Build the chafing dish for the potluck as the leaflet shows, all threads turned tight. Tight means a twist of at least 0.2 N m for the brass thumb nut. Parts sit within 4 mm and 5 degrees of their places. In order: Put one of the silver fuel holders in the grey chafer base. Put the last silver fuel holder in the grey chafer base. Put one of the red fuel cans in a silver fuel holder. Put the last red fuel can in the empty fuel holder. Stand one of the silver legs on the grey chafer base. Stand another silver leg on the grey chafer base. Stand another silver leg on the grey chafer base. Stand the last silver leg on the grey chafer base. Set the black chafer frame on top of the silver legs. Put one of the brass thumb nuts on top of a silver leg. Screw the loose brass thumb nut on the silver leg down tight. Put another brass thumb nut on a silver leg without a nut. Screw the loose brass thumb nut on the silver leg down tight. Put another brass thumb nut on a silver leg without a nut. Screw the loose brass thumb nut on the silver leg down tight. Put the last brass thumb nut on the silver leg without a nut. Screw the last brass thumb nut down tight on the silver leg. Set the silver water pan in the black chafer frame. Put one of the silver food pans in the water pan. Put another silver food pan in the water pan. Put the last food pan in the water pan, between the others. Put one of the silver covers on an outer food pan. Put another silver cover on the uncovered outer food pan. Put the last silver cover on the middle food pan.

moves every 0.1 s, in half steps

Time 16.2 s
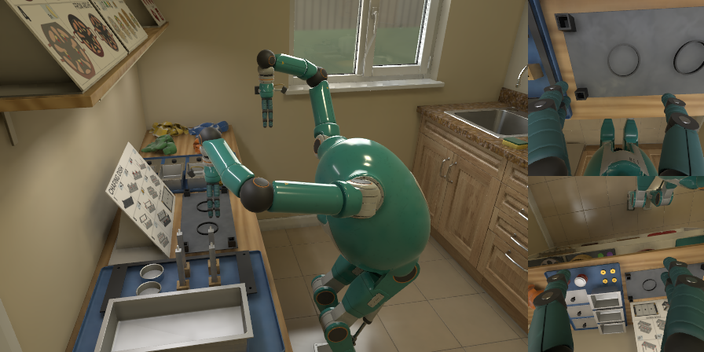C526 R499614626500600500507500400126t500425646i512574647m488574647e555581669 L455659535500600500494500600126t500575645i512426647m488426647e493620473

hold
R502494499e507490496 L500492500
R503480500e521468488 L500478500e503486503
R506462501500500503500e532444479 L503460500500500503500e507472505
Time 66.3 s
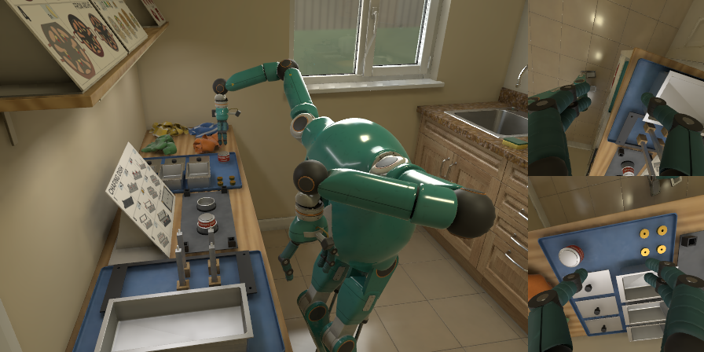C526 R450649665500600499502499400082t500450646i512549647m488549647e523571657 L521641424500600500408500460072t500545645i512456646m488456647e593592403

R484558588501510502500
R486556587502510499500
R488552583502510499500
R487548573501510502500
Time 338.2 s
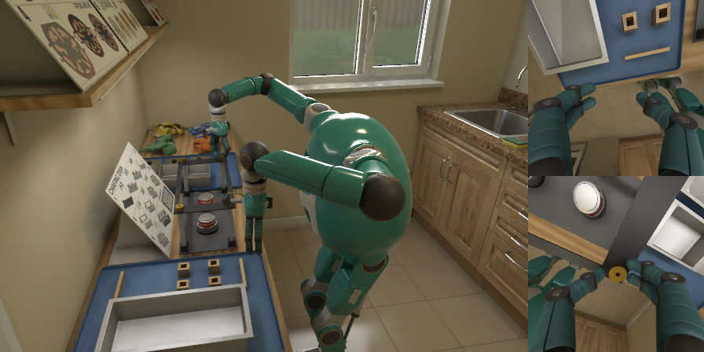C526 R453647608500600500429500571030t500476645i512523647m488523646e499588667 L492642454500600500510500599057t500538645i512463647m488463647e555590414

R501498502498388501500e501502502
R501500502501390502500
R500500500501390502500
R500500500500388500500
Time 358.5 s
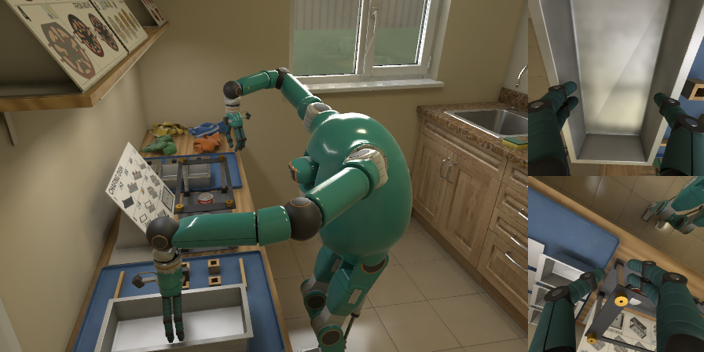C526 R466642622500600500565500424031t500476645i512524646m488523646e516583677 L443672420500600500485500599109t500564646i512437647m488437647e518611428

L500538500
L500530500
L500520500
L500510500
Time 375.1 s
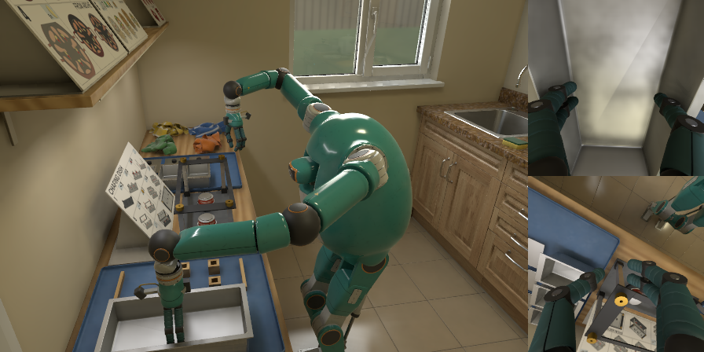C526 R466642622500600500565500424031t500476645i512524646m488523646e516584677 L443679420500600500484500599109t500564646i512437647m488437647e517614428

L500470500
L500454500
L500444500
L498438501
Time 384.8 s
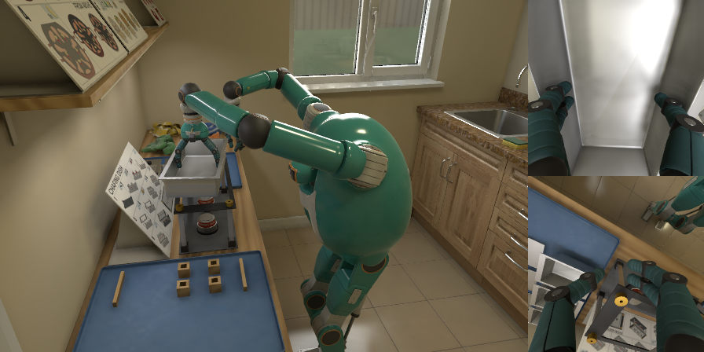C526 R466642622500600500565500424031t500476645i512524646m488523646e516584677 L441626546500600500400500496117t500565646i512430647m488430647e492581490

L502522576501476502500
L501528558501482502500
L500534538500488500500
L501534520
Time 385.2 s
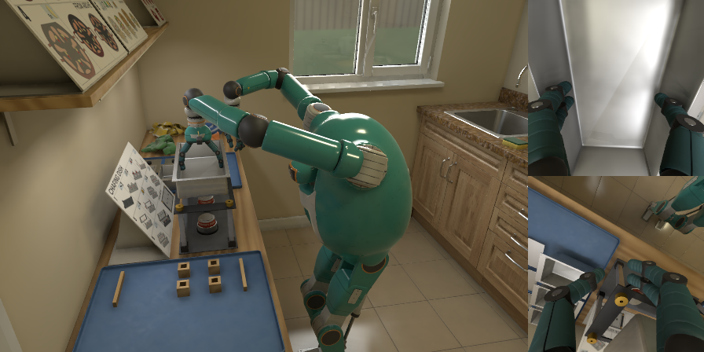C526 R466642622500600500565500424031t500476645i512524646m488523646e516584677 L441634557500600500401500483117t500565646i512430647m488430647e491584502

L501526507
L500512500
hold
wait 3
L501496502
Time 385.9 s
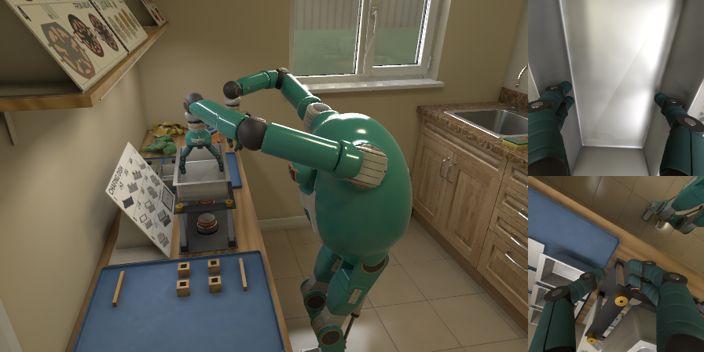C526 R466642622500600500565500424031t500476645i512524646m488523646e516584677 L441637558500600500401500484117t500565646i512430647m488430647e491586502

L503498503
L505500503
L505502503
L504502502
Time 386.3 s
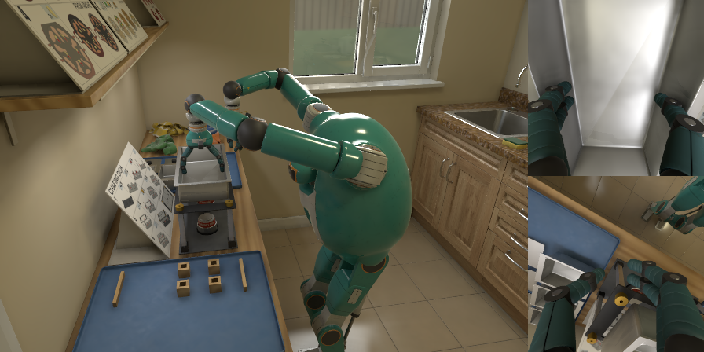C526 R466642622500600500565500424031t500476645i512524646m488523646e516584677 L442638558500600500401500484117t500565646i512430647m488430647e491587502

L503502500
L501504502
L500504500
L500504500
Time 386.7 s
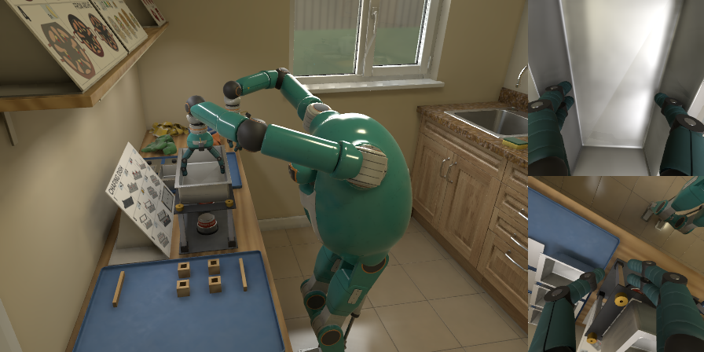C526 R466642622500600500565500424031t500476645i512524646m488523646e516584677 L442640559500600500401500484117t500565646i512430647m488430647e490587502

L500502500
L501504502
L503506500
L502506499
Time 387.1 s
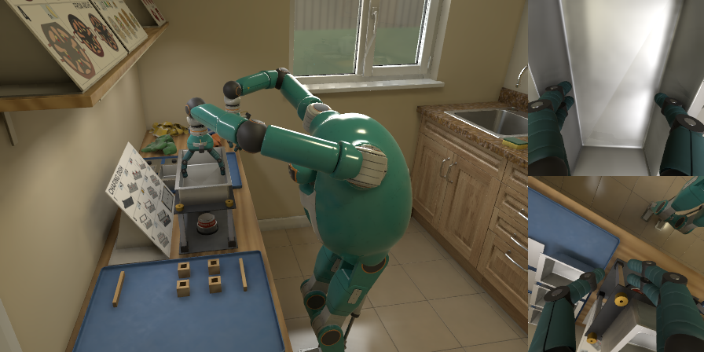C526 R466642622500600500565500424031t500476645i512524646m488523646e516584677 L442641559500600500401500484117t500565646i512430647m488430647e490588501

L499502498
L500498500
hold
hold
hold
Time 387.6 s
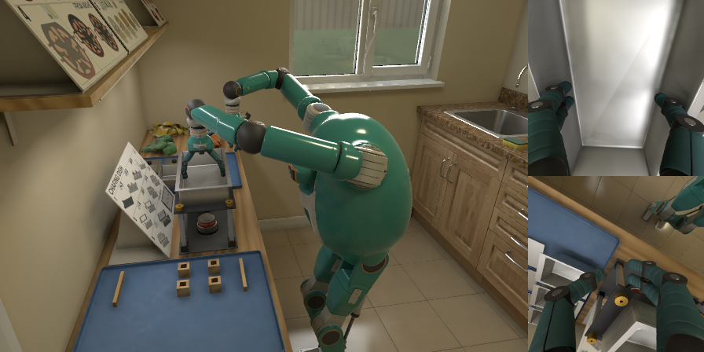C526 R466642622500600500565500424031t500476645i512524646m488523646e516584677 L442642559500600500401500484117t500565646i512430647m488430647e490589501

L502482499
L502470499
L500466500
L501474502
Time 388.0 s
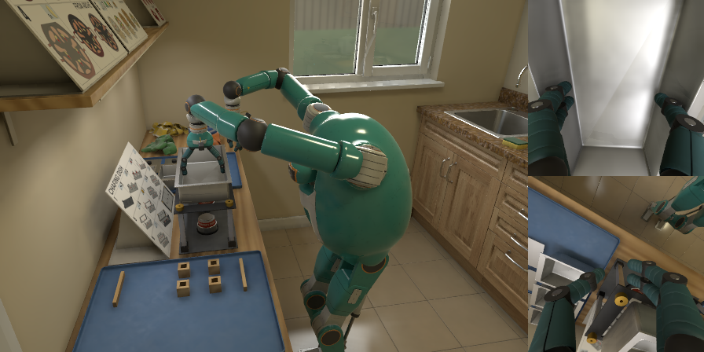C526 R466642622500600500565500424031t500476645i512524646m488523646e516584677 L442638559500600500401500484117t500565646i512430647m488430647e491587502

L501484502
L500492500
hold
hold
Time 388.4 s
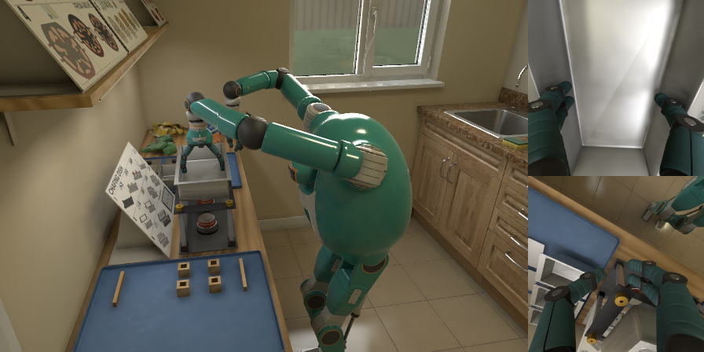C526 R466642622500600500565500424031t500476645i512524646m488523646e516584677 L442636559500600500401500484117t500565646i512430647m488430647e491586502

hold
L502500499
L502502499
L502504499
L503502500
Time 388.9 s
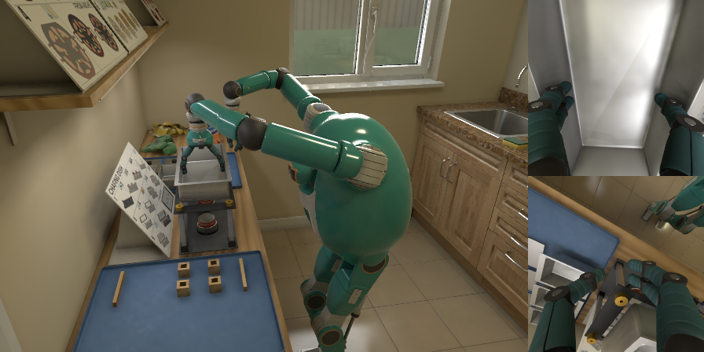C526 R466642622500600500565500424031t500476645i512524646m488523646e516584677 L442638559500600500401500484117t500565646i512430647m488430647e491586502

L503504500
L500504500
L500504500
L500502500
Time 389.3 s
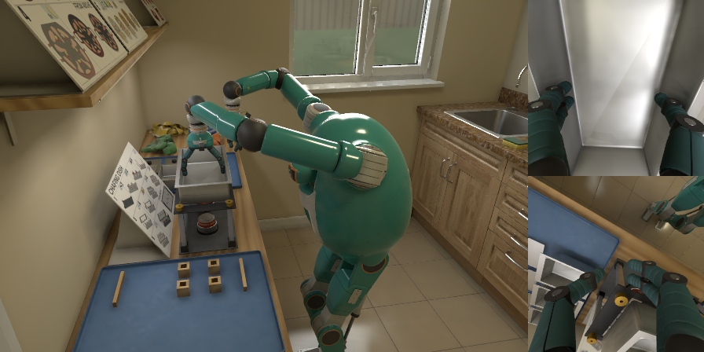C526 R466642622500600500565500424031t500476645i512524646m488523646e516584677 L442639559500600500401500484117t500565646i512430647m488430647e490587501

L502504499
L502504499
L500506500
L500506500
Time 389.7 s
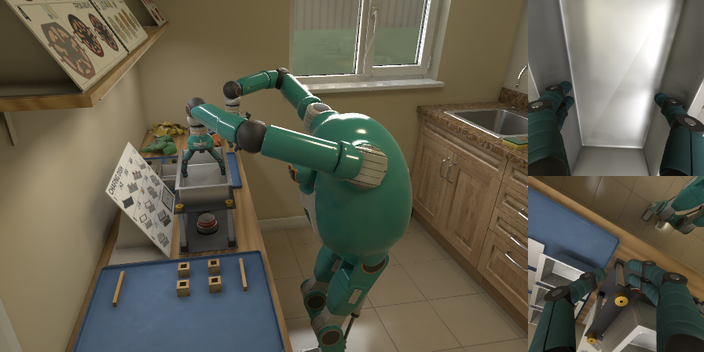C526 R466642622500600500565500424031t500476645i512524646m488523646e516584677 L442641558500600500401500484117t500565646i512430647m488430647e490588501

L501504502
hold
hold
L502496499
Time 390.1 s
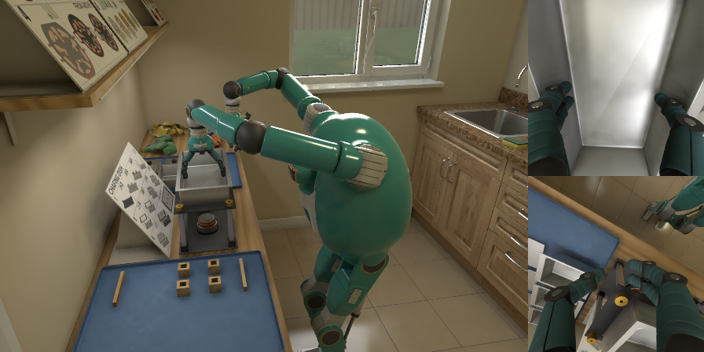C526 R466642622500600500565500424031t500476645i512524646m488523646e516584677 L442642559500600500401500484117t500565646i512430647m488430647e490589501

hold
hold
L500482500
L500470500
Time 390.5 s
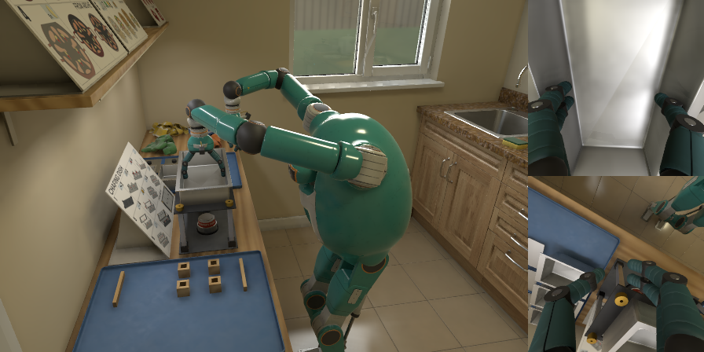C526 R466642622500600500565500424031t500476645i512524646m488523646e516584677 L442641558500600500401500484117t500565646i512431647m488430647e490588501

L501466502
L501474502
L500484500
hold
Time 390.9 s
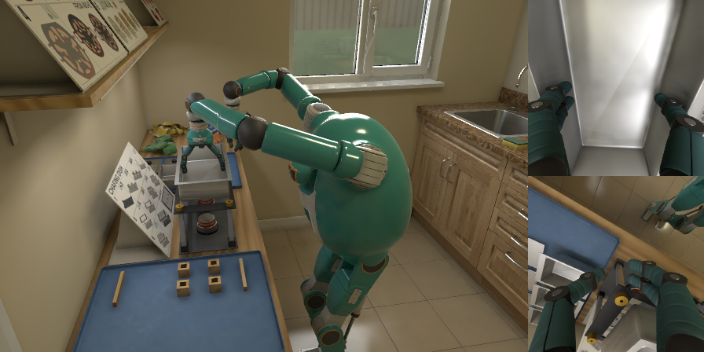C526 R466642622500600500565500424031t500476645i512524646m488523646e516584677 L442637559500600500401500484117t500565646i512431647m488430647e491586502

L502496499
hold
hold
L500498500
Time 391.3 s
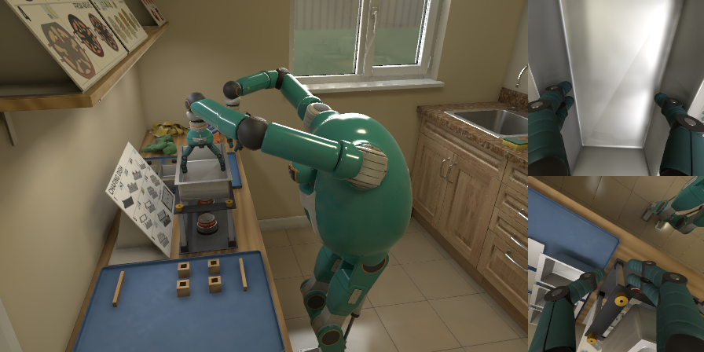C526 R466642622500600500565500424031t500476645i512524646m488523646e516584677 L443637559500600500401500484117t500565646i512431647m488430647e491586502

L501502502
L503504500
L503502500
L502502499
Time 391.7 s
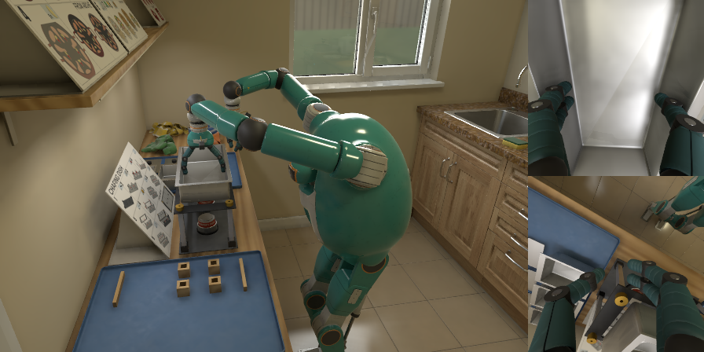C526 R466642622500600500565500424031t500476645i512524646m488523646e516584677 L443638559500600500401500484117t500565646i512431647m488430647e491587501

L502504499
L502504499
L501504502
L501504502
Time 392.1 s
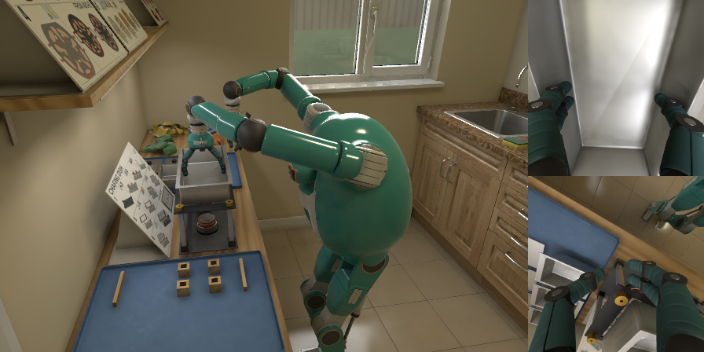C526 R466642622500600500565500424031t500476645i512524646m488523646e516584677 L443639558500600500401500484117t500565646i512430647m488430647e490587501

L500496500
hold
hold
hold
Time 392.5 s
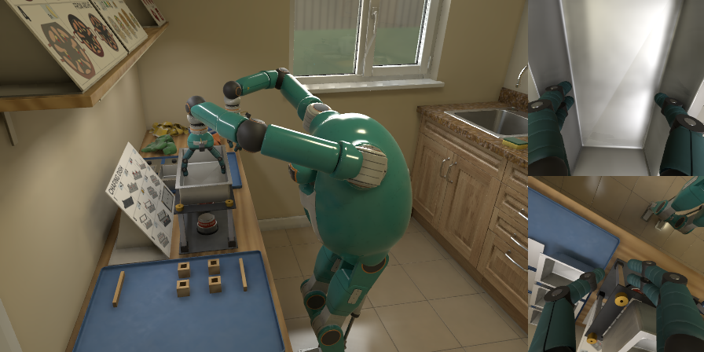C526 R466642622500600500565500424031t500476645i512524646m488523646e516584677 L443639559501600500401501484117t500565646i512431647m488430647e490587501

hold
hold
L500486500
L500478500
L501480502
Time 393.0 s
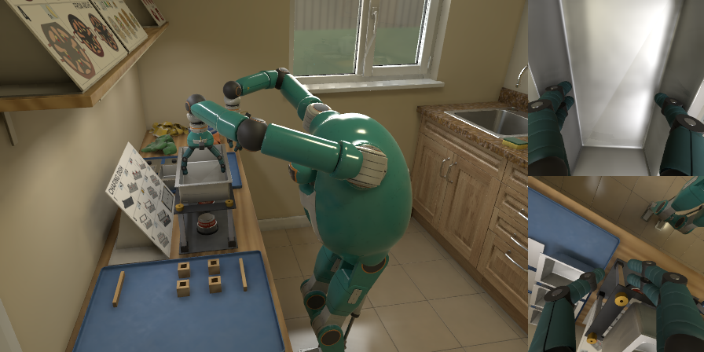C526 R466642622500600500565500424031t500476645i512524646m488523646e516584677 L443638558500600500401500484117t500565646i512431647m488430647e491586501

hold
hold
hold
hold
L502500499
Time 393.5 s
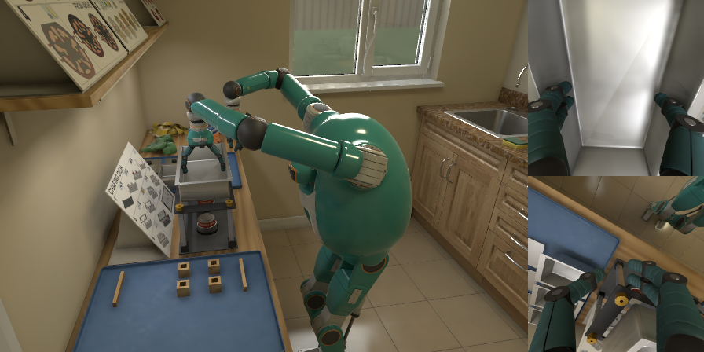C526 R466642622500600500565500424031t500476645i512524646m488523646e516584677 L443637559500600500401500484117t500565646i512431647m488430647e491586501

L503502500
L502504499
L502502499
L502502499
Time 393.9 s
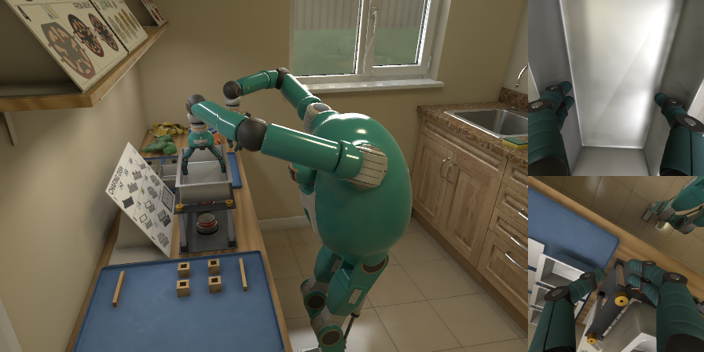C526 R466642622500600500565500424031t500476645i512524646m488523646e516584677 L443639558500600500401500484117t500565646i512431647m488430647e490587501

L501504502
L501504502
L501504502
L500496500
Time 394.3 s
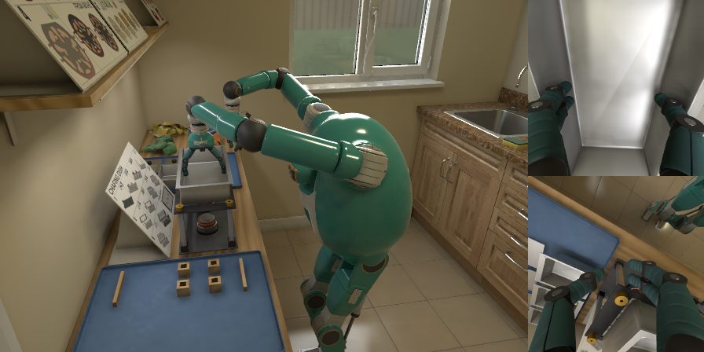C526 R466642622500600500565500424031t500476645i512524646m488523646e516584677 L443639559501600500401501484117t500565646i512431647m488430647e490587501

hold
hold
hold
hold
hold
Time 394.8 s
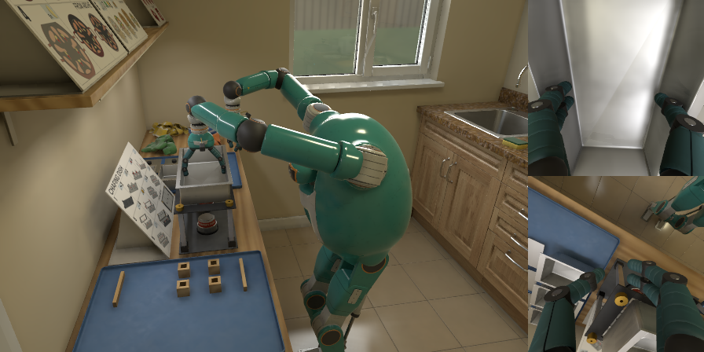C526 R466642622500600500565500424031t500476645i512524646m488523646e516584677 L443639559500600500401500484117t500565646i512431647m488430647e490587501

L500486500
L500478500
L503480500
L503490500
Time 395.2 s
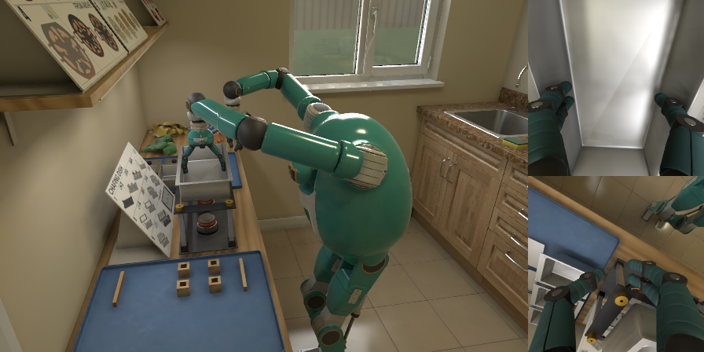C526 R466642622500600500565500424031t500476645i512524646m488523646e516584677 L443637559500600500401500484117t500565646i512431647m488430647e491586501

hold
hold
L500498500
L500500500
L502502499
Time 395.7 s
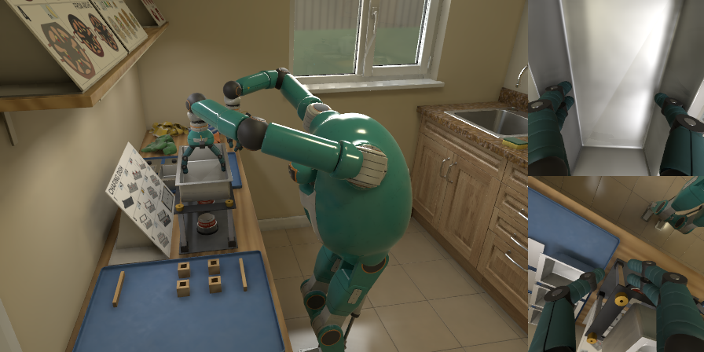C526 R466642622500600500565500424031t500476645i512524646m488523646e516584677 L443637559500600500401500484117t500565646i512431647m488430647e491586501

L502504499
L502504499
L501504502
L501502502
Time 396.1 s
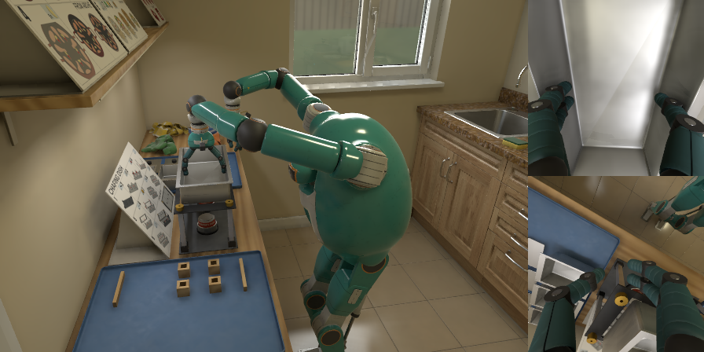C526 R466642622500600500565500424031t500476645i512524646m488523646e516584677 L443639559500600500401500484117t500565646i512431647m488430647e490587501

L500504500
L500504500
L500506500
L500496500
